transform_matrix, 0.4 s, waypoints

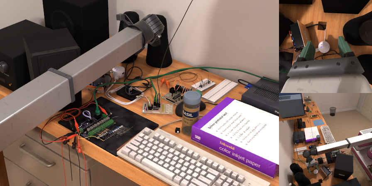R 123 -1186 845, 68 18 -71, 26 -96 0, 69. Camera -924 -2 1661, 53 -66 -53, -78 -63 1
matrix: 0.684 0.263 0.681 0.123 0.188 -0.965 0.184 -1.186 0.705 0.003 -0.709 0.845; gripper: 0.069

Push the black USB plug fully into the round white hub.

matrix: 0.684 0.263 0.681 0.120 0.188 -0.965 0.183 -1.171 0.705 0.003 -0.709 0.788; gripper: 0.064
